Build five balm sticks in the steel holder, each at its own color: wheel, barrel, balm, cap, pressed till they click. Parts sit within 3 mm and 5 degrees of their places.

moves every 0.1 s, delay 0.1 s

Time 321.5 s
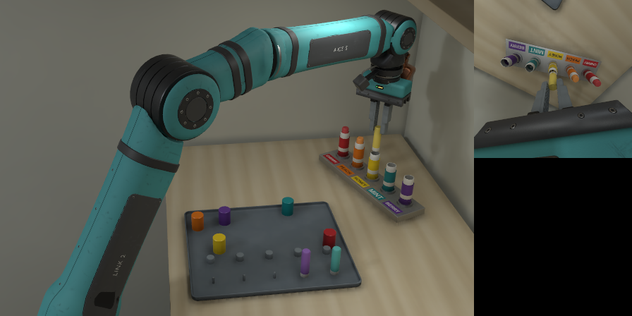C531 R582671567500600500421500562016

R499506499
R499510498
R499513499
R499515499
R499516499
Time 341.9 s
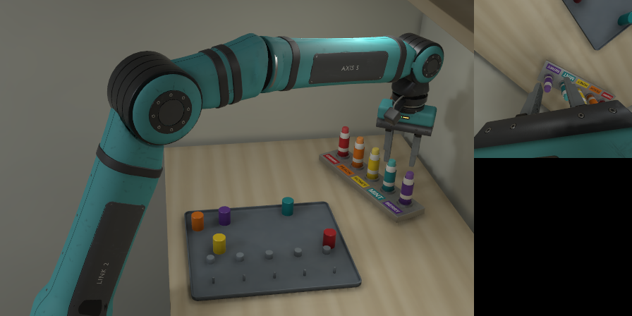C531 R585673532500600500408500540042

R454523467500509500500
R452528466500509500500
R450531464500509500500
R448533463500510500500
R449532463500510500500
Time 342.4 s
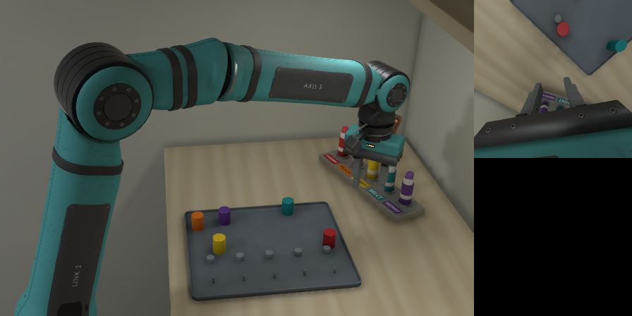C531 R568682521500600500413500550042

R452530466500509500500
R460525471500508500500
R469519478500506500500
R479512485500504500500
hold
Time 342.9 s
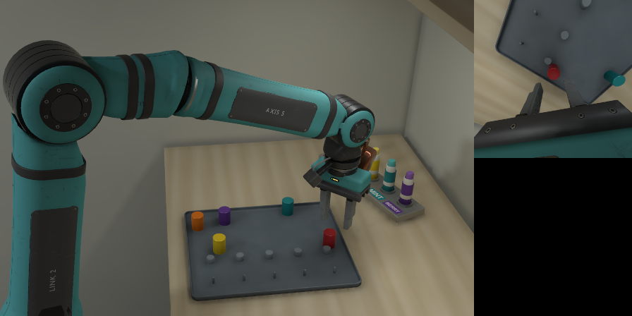C531 R550694508500600500420500561042

hold
hold
hold
R499505499
R499511499
R499516499
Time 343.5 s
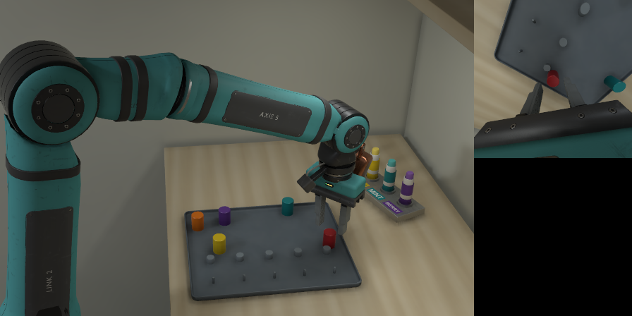C531 R548696507500600500421500561042

R499517500
R499514500
R499511499
R499506499
hold
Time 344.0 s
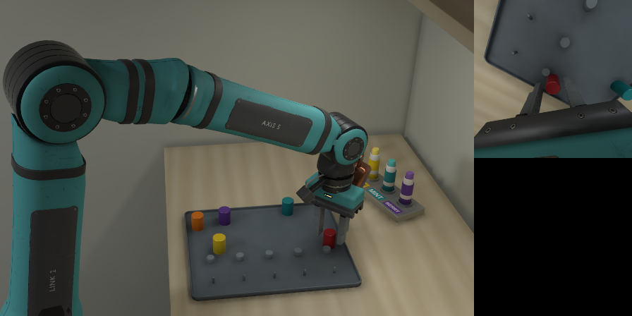C531 R548702507500600500421500561042

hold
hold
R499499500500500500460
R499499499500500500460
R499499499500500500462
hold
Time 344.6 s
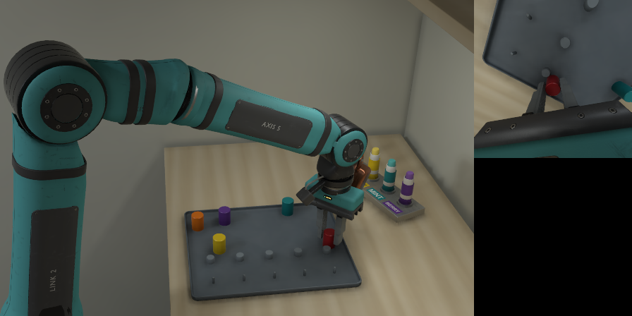C531 R548703507500600500421500561026

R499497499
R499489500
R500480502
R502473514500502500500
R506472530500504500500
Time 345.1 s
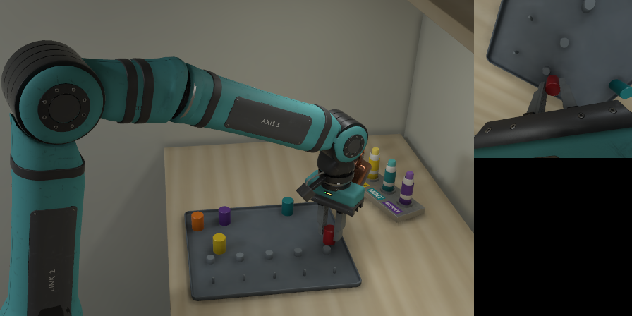C531 R548700507500600500421500561025

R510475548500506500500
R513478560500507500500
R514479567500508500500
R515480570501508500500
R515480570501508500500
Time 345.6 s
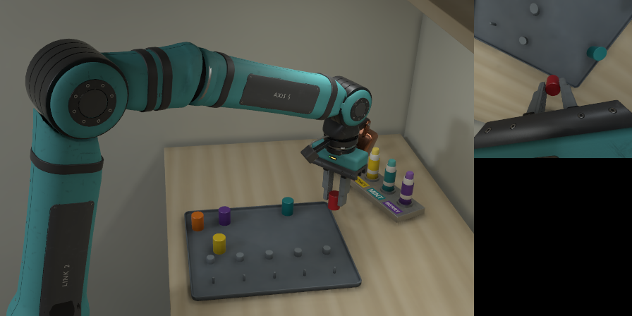C531 R553690528500600499427500568026

R515481570501508500500
R515481571501508499500
R515481571500508499500
R515481571500508500500
R515481570500508500500
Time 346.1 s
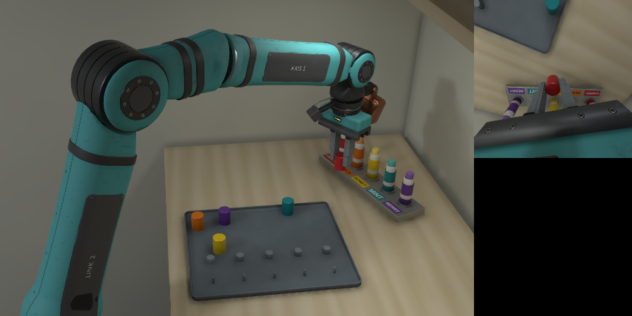C531 R559684553500600500434500575025

R515481570501508500500
R514481570501508500500
R513482565501507500500
R511486558501507500500
R509494543
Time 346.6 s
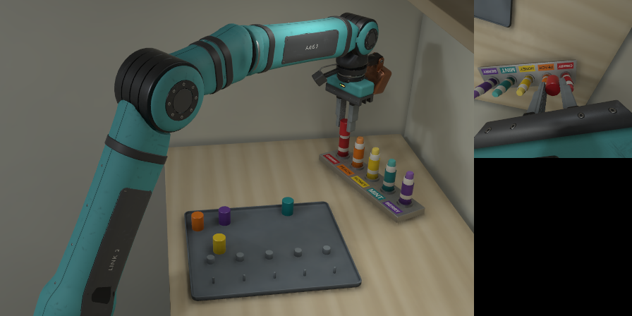C531 R566677581500600500443500582025

R505501528500504500500
R503504514
hold
hold
hold
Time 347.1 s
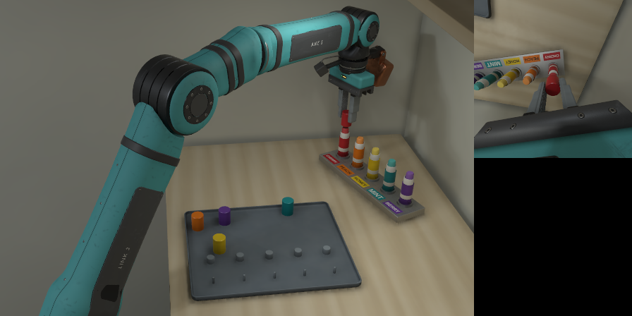C531 R569677593499600500447500585025

R499505500
R498511499
R498515499
R499514499
R499512499
R499511499
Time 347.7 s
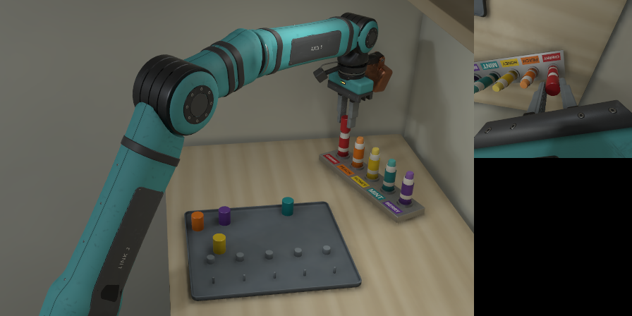C531 R569680594499600500447500585025

R499510499
R499508500
hold
hold
hold
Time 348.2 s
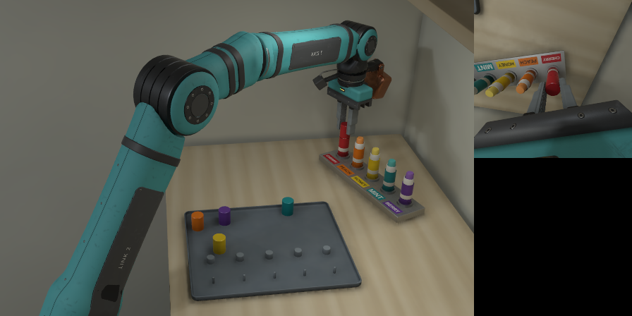C531 R569685594500600500447500585025

R499503499
R499505499
R499508499
R499510499
R499510499500500500500
hold
R499505500
R499501500
